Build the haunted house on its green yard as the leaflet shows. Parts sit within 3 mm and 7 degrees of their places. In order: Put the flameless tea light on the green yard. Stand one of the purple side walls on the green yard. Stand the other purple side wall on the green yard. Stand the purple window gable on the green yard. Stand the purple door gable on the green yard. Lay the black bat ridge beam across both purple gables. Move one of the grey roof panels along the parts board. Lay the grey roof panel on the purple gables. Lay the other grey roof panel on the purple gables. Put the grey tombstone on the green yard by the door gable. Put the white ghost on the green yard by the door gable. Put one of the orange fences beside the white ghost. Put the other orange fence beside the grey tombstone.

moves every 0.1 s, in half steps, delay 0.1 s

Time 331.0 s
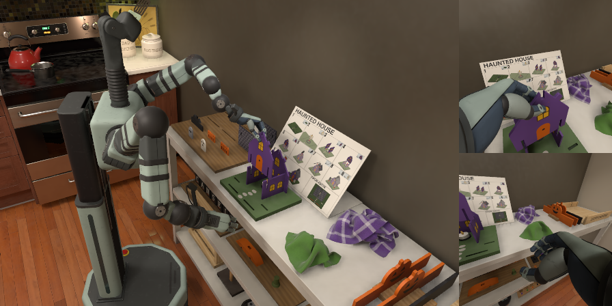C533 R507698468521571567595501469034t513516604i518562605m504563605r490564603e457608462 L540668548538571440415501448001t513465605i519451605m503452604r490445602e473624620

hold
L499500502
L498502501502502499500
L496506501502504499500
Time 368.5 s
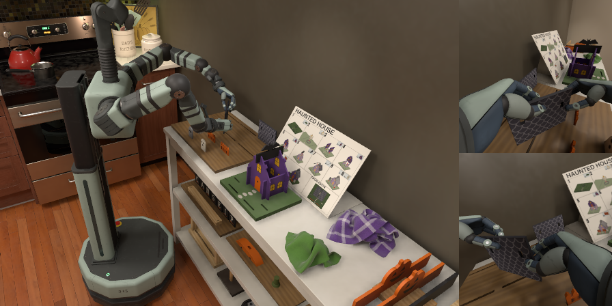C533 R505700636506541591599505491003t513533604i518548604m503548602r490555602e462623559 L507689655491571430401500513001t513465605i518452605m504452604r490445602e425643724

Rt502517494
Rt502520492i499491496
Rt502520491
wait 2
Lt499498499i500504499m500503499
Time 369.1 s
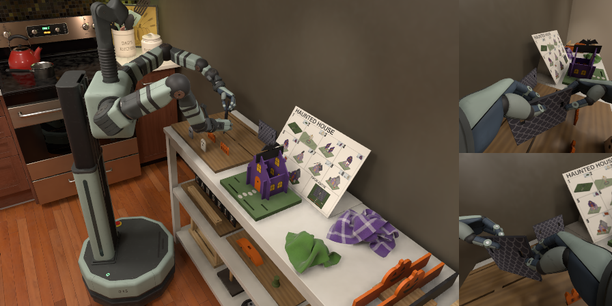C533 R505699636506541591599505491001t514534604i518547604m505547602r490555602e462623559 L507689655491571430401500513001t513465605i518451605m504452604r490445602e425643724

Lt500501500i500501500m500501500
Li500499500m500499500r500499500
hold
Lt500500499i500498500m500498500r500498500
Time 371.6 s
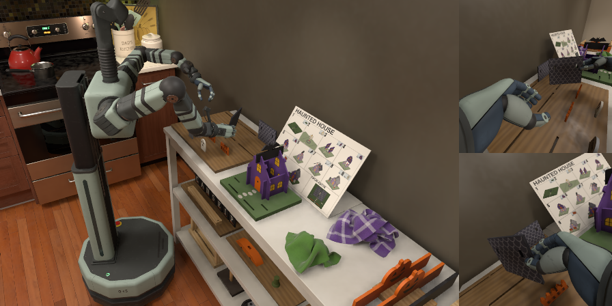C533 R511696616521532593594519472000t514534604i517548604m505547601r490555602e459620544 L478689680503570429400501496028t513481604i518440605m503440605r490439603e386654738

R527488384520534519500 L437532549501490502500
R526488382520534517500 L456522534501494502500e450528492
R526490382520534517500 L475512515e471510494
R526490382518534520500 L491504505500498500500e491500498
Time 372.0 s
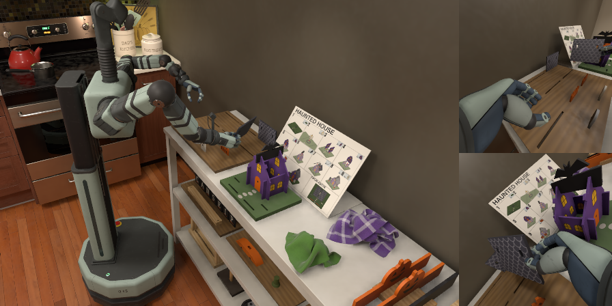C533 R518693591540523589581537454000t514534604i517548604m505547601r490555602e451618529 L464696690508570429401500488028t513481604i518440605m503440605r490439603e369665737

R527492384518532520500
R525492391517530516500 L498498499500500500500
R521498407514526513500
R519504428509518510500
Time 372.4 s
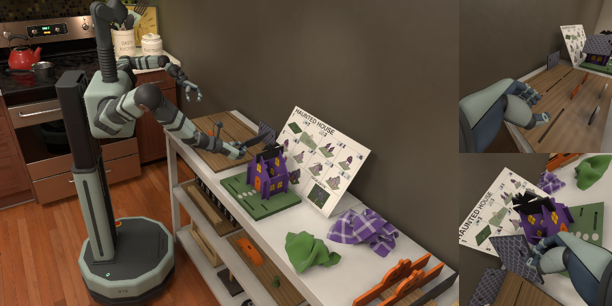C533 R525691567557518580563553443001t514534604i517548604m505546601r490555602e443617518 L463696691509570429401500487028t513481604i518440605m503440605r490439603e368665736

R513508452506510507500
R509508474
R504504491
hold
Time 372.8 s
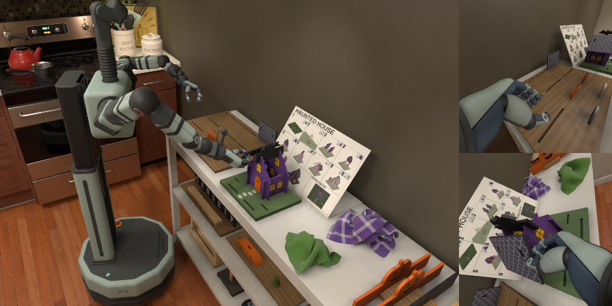C533 R528693556563517576555560441001t514534604i517548604m505546601r490555602e441618515 L463696691509570429401500488028t513481604i518440605m503440605r490439603e368665736

R498498499
hold
hold
hold
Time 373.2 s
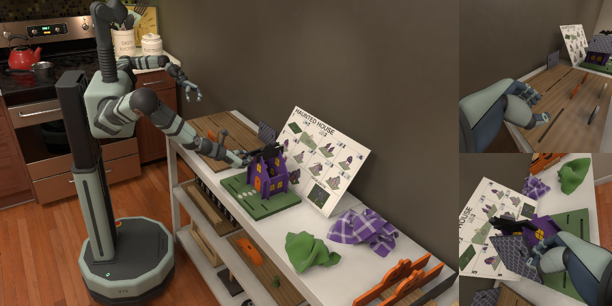C533 R529693555563517576555559441001t514534604i517548604m505546601r490555602e441618515 L463696691509570429401500488028t513481604i518440605m503440605r490439603e368665737

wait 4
R498500501
hold
R498498501
hold
hold
hold
R499500496499502498500
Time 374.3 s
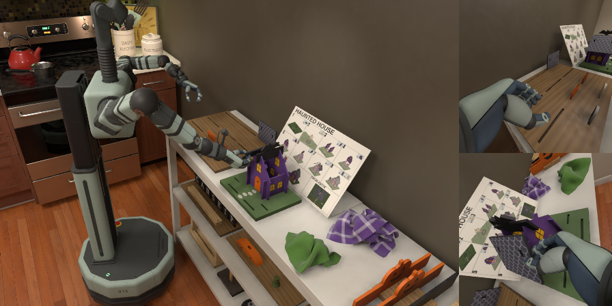C533 R529693556563517576555559441001t514534604i517548604m505546601r490555602e442618515 L463696691509570429401500488028t513481604i518440605m503440605r490439603e368665736

R500504494499502496500
R502506493499502496500
R504506491497502497500
R504504491
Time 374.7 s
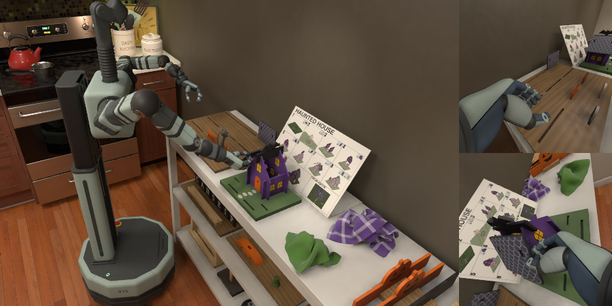C533 R529694554564517575555557439001t514534604i517548604m505546601r490555602e443620515 L463696691509570429401500488028t513481604i518440605m503440605r490439603e368665736

R502504491
R500504494
hold
R500500500
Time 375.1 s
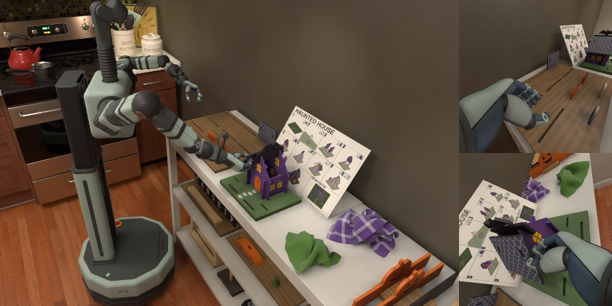C533 R530695553565517574555557439001t514534604i517548604m505546601r490555602e443621514 L463696691509570429401500488028t513481604i518440605m503440605r490439603e368665736

R502498499
R502498501
hold
R500498500
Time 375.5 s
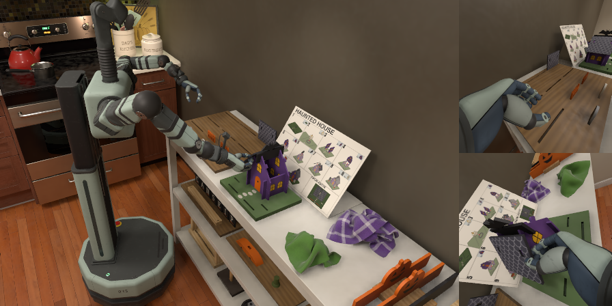C533 R531695554565517574555557439001t514534604i517548604m505546601r490555602e443621515 L463696691509570429401500488028t513481604i518440605m503440605r490439603e368665736

R499498498
R499500496
hold
R497502497
R497502497
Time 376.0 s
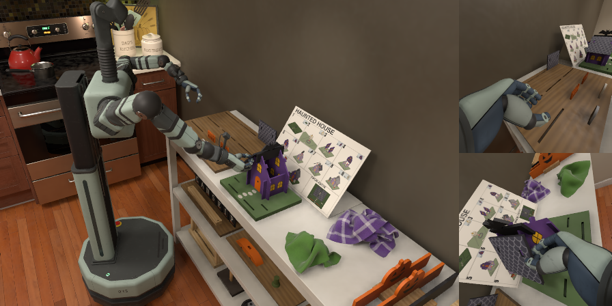C533 R531696553565517574555557439001t514534604i517548604m505546601r490555602e444621515 L463696691509570429401500488028t513481604i518440605m503440605r490439603e368665736

R496504495
R498502494
R500502494
R500504494
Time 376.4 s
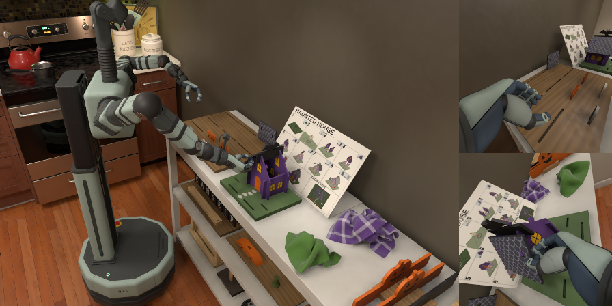C533 R531696553565517574555557439001t514534604i517548604m505546601r490555602e444622514 L463696691509570429401500488028t513481604i518440605m503440605r490439603e368665736

R500504494
R499502496
R499500496
hold
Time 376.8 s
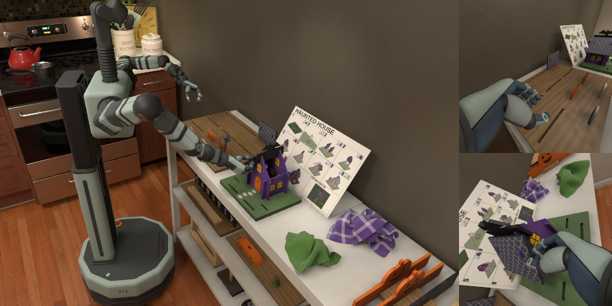C533 R531697552565517574555557439001t514534604i517548604m505546601r490555602e444622514 L463696691509570429401500488028t513481604i518440605m503440605r490439603e368665736

hold
hold
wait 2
Rt501511496i500495498m500496498 L513500494500498500500
Rt500501500i500499500m500499500 L531502491498496499500
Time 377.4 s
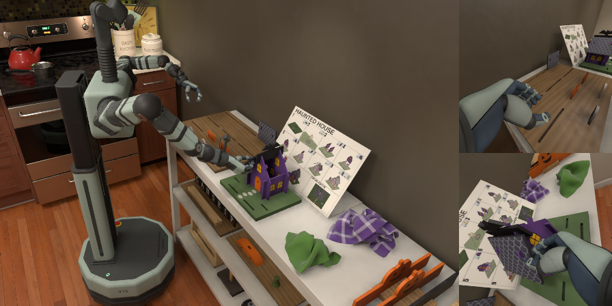C533 R531697552565517574555557439001t514534604i517548604m505546601r490555602e444622514 L464696691509570429401500487028t513481604i518440605m503440605r490439603e368665736

Rt500499500i500501500m500501500r500501500 L558504485495492497500
L583506478493490496500
Rt500500499i500501500m500502500r500502500 L598508472491486496500
R498500499t500500499i500501500r500502500 L608508469488484495500
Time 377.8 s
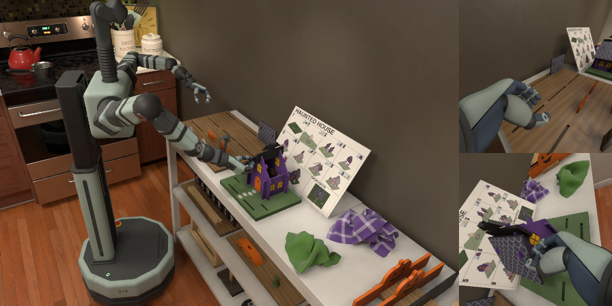C533 R531697551565517574555557439004t514531605i518549604m505547601r490556602e444623514 L478698688514567427402501482028t513481604i518440605m503440605r490439603e378660738

Rt500496499i500505500m500505500r500505500 L612508470488484493500
Rt499488500i500510501m500511502r500508500 L614508469488484493500
R492498494t498485500i500510501m499511503r500506500 L611508466488484495500
R483498490t498490500r500502500 L610508464488484495500e609498460
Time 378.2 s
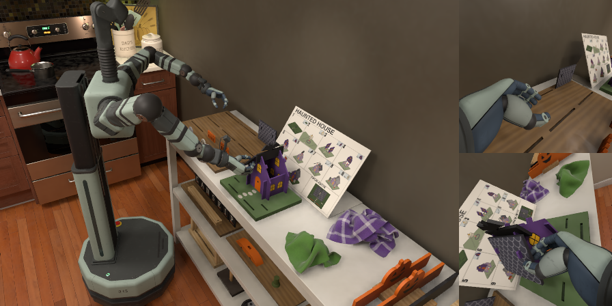C533 R531697551565517574555557439017t514525604i518555604m505555602r490562602e444623514 L503700682524560424404501471028t513481604i518440605m503440605r490439603e401652736

R470498482t499497500 L608508463488484495500e603512454
R459498474498498499500i500500501m499501501r500498500 L607508459488484495500e597518447
R452502470493494498500r500497500 L603506452488484493500
R447508467486488496500 L597508445488484495500
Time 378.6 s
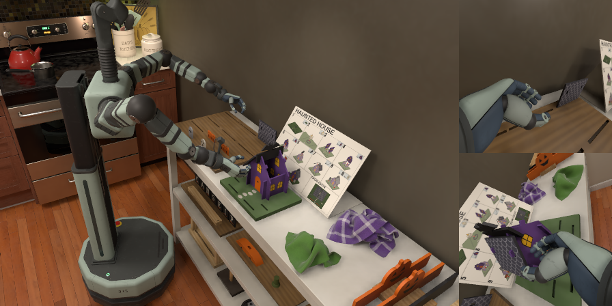C533 R525697547564518575556556439029t513519604i518560605m503560605r490562602e439622510 L526702674534553422408501461028t513481604i518440605m503440605r490439603e423653727

R445512468477482494500 L587510433488484495500
R446516470471476494500 L573510427488484495500
R446518472469474494500 L552514435491486496500
R444518470467472493500 L536518450493490498500
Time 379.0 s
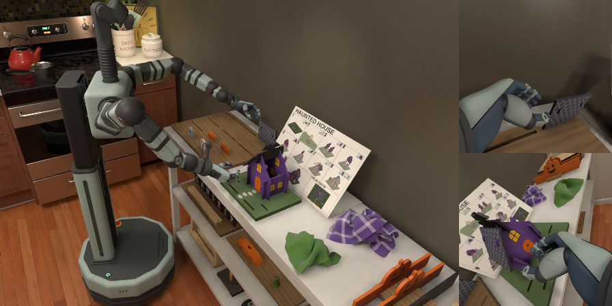C533 R514701540554529579567543439028t513519604i518559606m503560605r490560602e432622505 L545704661544546422413500451028t513481604i518440605m503440605r490439603e440658713

R442518473467472493500 L517518472
R445518474469472492500 L505512490
R445518474466472491500e499494504 L498506501
R445518474466472491500e513490515
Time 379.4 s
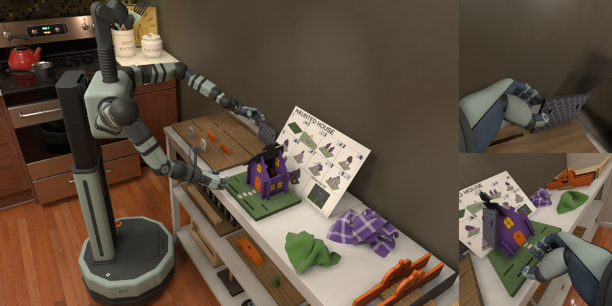C533 R502705534540545580580525446028t513519604i518559606m503560605r490560602e428621503 L549707655546544423414500448028t513481604i518440605m503440605r490439603e445662705

R445518474467472493500e512490513
R445518474467474493500
R448518478471476494500 L498498501
R453516480474476495500
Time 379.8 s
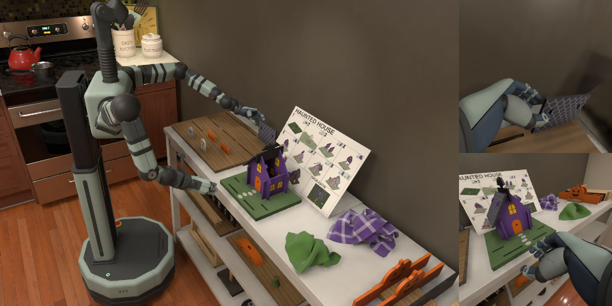C533 R490710528527562573591508459028t513519604i518559606m503560605r490560602e429619505 L549707656546544423414500448028t513481604i518440605m503440605r490439603e445662705

R465510485480482495500
R476506490487488498500
R489502497
hold
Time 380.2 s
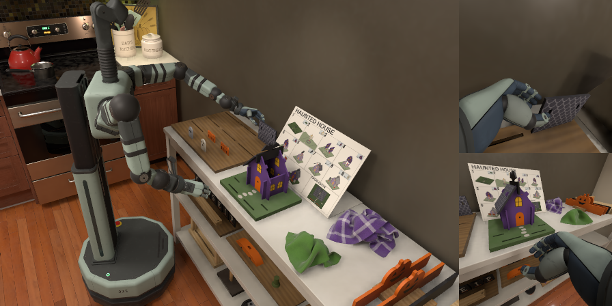C533 R484713525521570568595501469028t513519604i518559606m503560605r490560602e428619504 L549707656546544423414500448028t513481604i518440605m503440605r490439603e445662705

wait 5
R497498503 L497498505
R497498505
hold
hold
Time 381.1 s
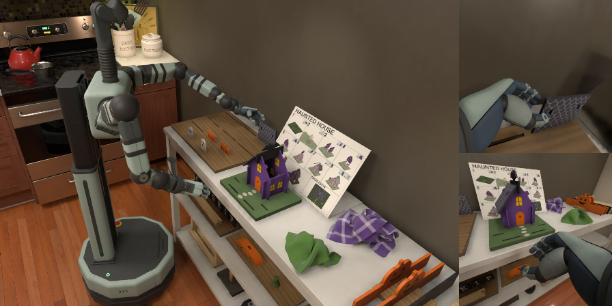C533 R484713525521570568595502469028t513519604i518559606m503560605r490560602e428619504 L549707656546544423414500448028t513481604i518440605m503440605r490439603e445662705

R498498501
L498500501i500502500m500502500r500503500
L498506499t500496500i500505500m500505500r500506500
L499512496
L500524492
L503530489
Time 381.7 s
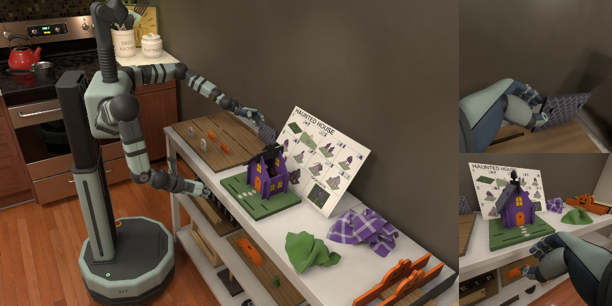C533 R484713525521570568595502469028t513519604i518559606m503560605r490560602e428619504 L549709656547544423414500448022t513479604i518444605m503444605r490444603e445663705

L502526491t500492498i500505499m500503499
L500516494t499499500i500501500m500500499
L499508496t500497499i500502499m500501499
L498502501t500503501i500498500m500499500
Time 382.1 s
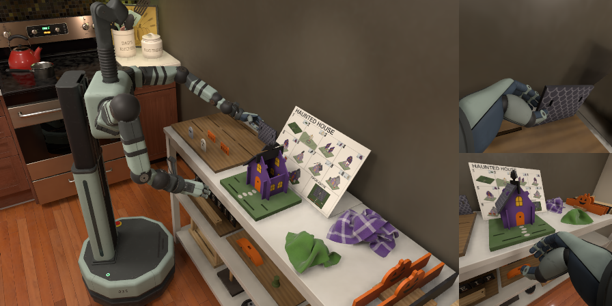C533 R484713525521570568595502469028t513519604i518559606m503560605r490560602e428619505 L550714654546544423414500448013t513473603i518448605m504447605r490445603e447666702

Lt500502501m500499501
Li500498501
Lt500495501i500505500m500505501
Lt502486498i500510497m500509496
Lt502485497m500509496
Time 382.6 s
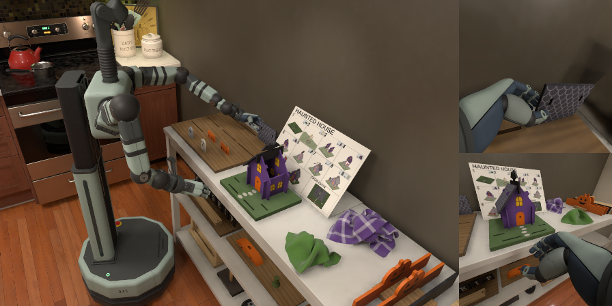C533 R484713525521570568595502469028t513519604i518559606m503560605r490560602e428619505 L550715653546544423414500448016t513475605i518446605m503446606r490445603e447667702

Lt502486496i500509496m500509495
Lt502483494i499509496m501509495
Lt502480492
Lt502479491i499509496
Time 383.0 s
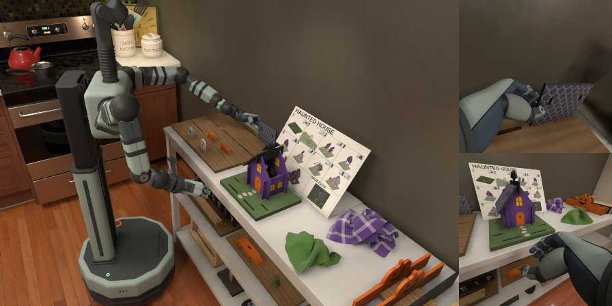C533 R484713525521570568595502469028t513519604i518559606m503560605r490560602e428619504 L550715653546544423414500448001t514467604i518453603m503453602r490445603e447667702

Lt502480491
hold
Lm499508495
hold
hold
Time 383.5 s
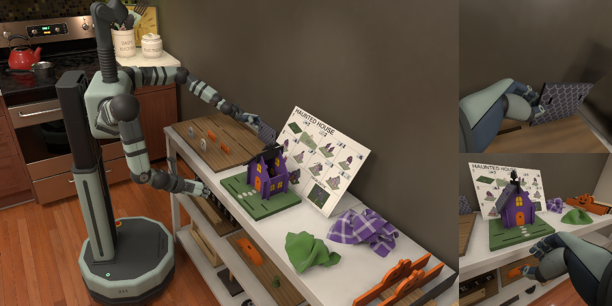C533 R484713525521570568595502469028t513519604i518559606m503560605r490560602e428619504 L550715653546544423414500448001t514466604i518453603m504453602r490445603e447667702

L496494501
L496488501
L499478502499502498500
L498468501496504495500
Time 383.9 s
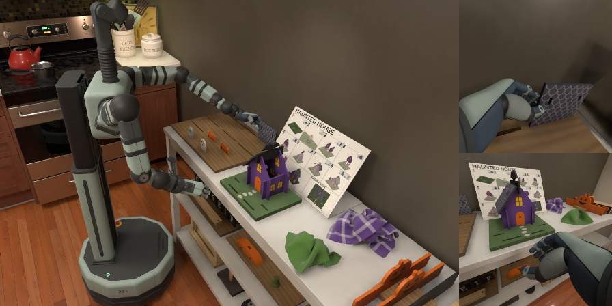C533 R484713525521570568595502469028t513519604i518559606m503560605r490560602e428619504 L550713653546544423414500449001t514466604i518453603m503453602r490445603e447666702

L496456501494508493500
L493446498491512492500
L488428489488506493500e490484517
L483418478484496496500
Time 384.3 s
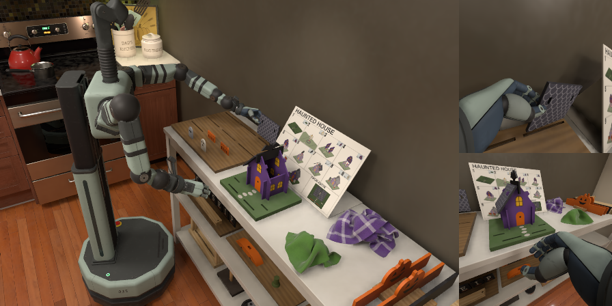C533 R484713525521570568595502469028t513519604i518559606m503560605r490560602e428619504 L549701652544537418411502454000t514466604i518453603m503455601r490445603e445662705

L476404467484484501500
L472392460482476503500
L469388457481472506500
L468390455481472507500
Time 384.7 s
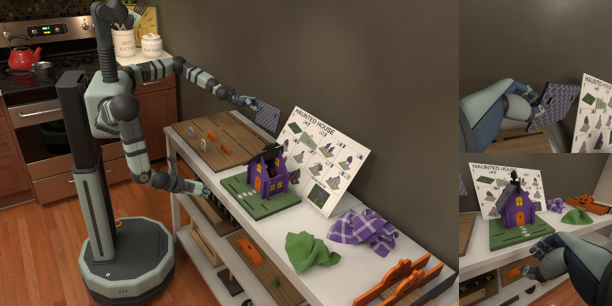C533 R484713525521570568595502469028t513519604i518559606m503560605r490560602e428619504 L545683645554528420418495443000t514466604i518453603m503455601r490445603e443655708

L468390455481472507500
L471392456481472506500
L471398458483472505500
L474408462485476506500
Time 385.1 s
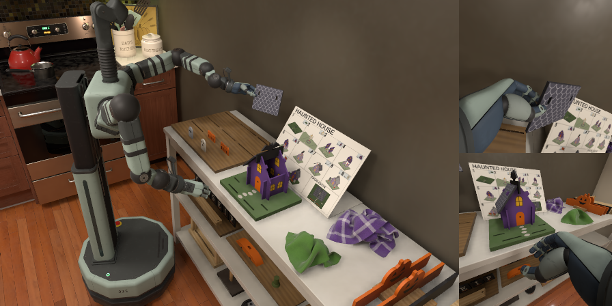C533 R484713525521570568595502469028t513519604i518559606m503560605r490560602e428619504 L540660636568520430432483429000t514467604i518453603m503455601r490445603e445643703

L480430473487482506500e517472449
L487458485491488505500
L493482496496494501500
L496492501
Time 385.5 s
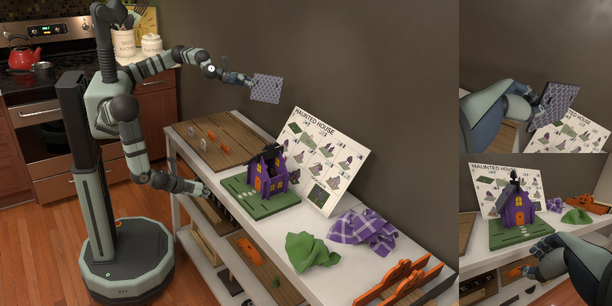C533 R484713525521570568595502469028t513519604i518559606m503560605r490560602e428619505 L537647631576517437442475423000t514467604i518453603m503455601r490445603e448636694

hold
hold
hold
hold
B500499501
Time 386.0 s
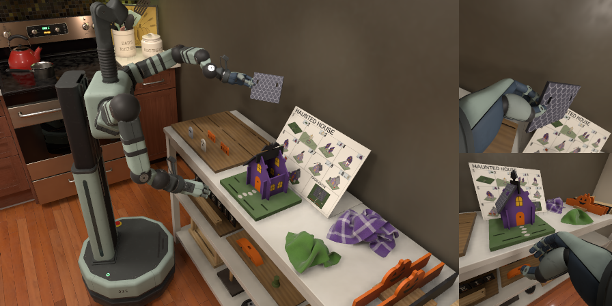C533 R484713525521570568595502469028t513519604i518559606m503560605r490560602e428619505 L537646630576517437442475423000t514467604i518453603m503455601r490445603e448636693

B500495502
B499488505
B498482507
R496500495499500498500 B498476510
